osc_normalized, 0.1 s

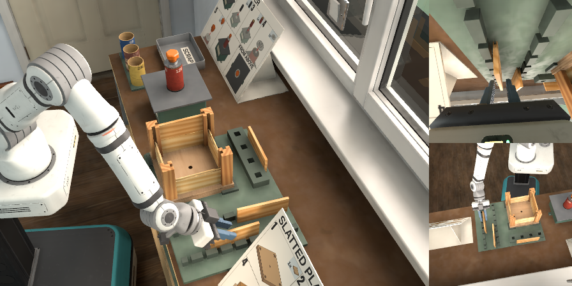R 613 -255 75, 71 18 -68, -25 97 0, 24. Camera 553 -933 1138, 3 68 -73, 100 -6 -2

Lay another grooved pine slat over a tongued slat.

[0.001, -0.002, -0.016, 0.000, 0.000, 0.000, 0.57]
